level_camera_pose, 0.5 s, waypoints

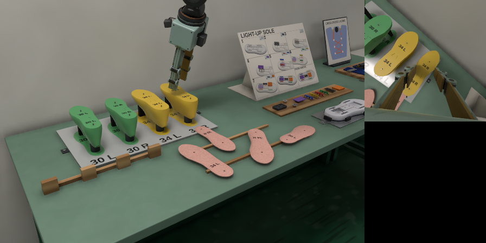R -14 413 1167, -18 94 30, 44 -20 88, 65. Camera 570, 0 45 89, 100 0 0
R497603542482594530544480588065

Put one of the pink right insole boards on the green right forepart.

R504603532492598520478479595065
